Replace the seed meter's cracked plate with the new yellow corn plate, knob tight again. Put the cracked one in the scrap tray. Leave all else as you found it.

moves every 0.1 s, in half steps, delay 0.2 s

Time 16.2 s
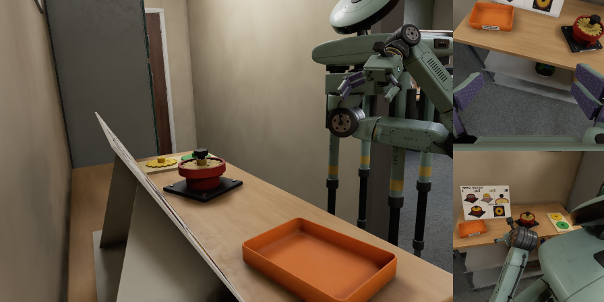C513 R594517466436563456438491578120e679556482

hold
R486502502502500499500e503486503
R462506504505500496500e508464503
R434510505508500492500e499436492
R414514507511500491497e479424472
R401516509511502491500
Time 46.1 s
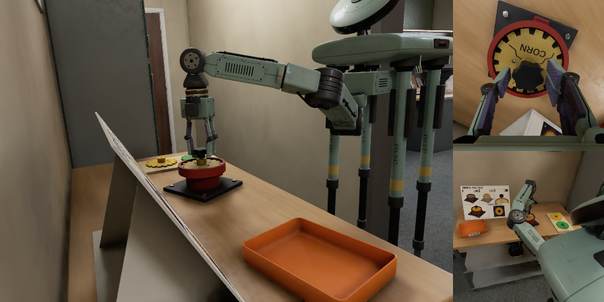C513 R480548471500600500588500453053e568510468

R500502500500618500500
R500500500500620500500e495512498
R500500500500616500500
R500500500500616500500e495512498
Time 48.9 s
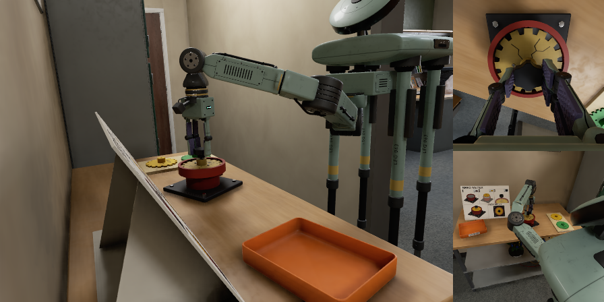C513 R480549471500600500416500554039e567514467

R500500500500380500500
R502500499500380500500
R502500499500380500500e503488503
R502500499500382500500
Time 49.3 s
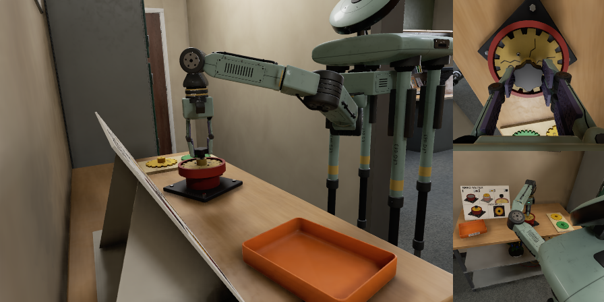C513 R480548471500600500404500471039e567511468

R502500499500382500500e504482505
R502500499500380500500
R502500499500382500500e503480507
R502500499500380500500
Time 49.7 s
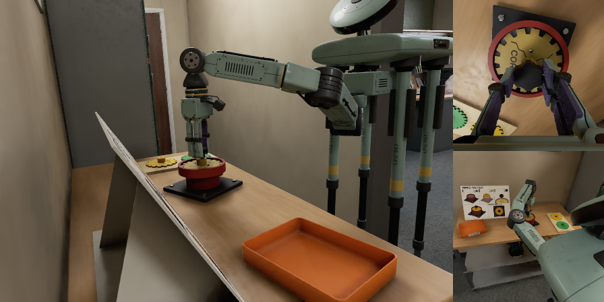C513 R480548471500600500462500407039e568509468

R502500499500382500500
R502500499500382500500
R500500500500382500500e499504498
R500500500500380500500
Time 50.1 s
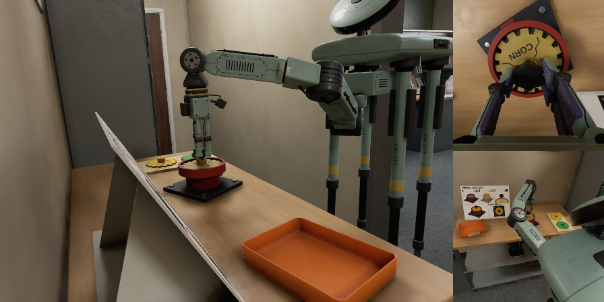C513 R480548471500600500547500412039e569505470

R500500500500378500500
R500498500500386500500e499504498
R500496500500420500500
R500492500500454500500
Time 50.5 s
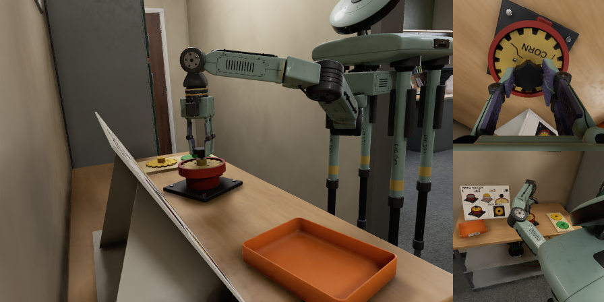C513 R480548471500600500598500481039e569505470

R501494502500480500500
hold
hold
hold
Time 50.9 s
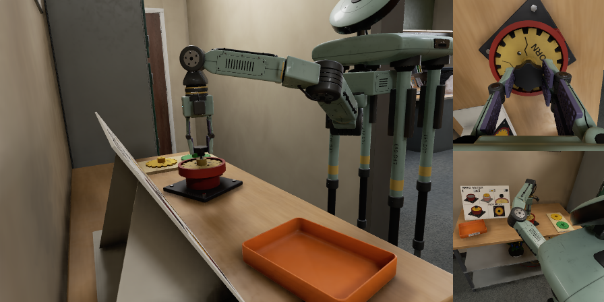C513 R480547471500600500598500521039e569505470

R508480494500510500500
R518464486500524500500
R537466470500550500500e532490488
R554484459500574500500e549498476
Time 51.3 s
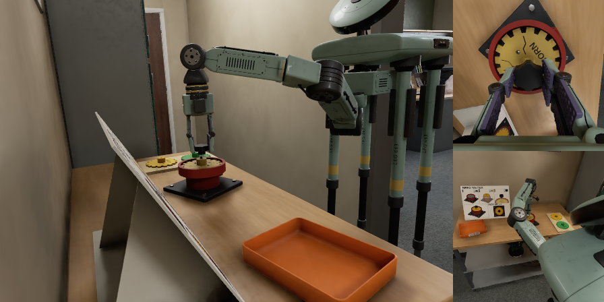C513 R481545470500600500599500516039e569505470

R562496453502586499500e556508469
R564500452502588499500e558516468
R564500452499588498500e557516471
R564502452499588498500e554518474
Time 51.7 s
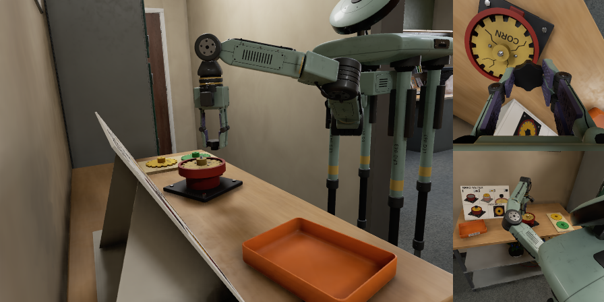C513 R493541461500600500593500464039e578505465

R557508455499588498500e549522476
R548520461500590500500e544530476
R538536472500588500500e536534478
R528552479499588498500e528542479
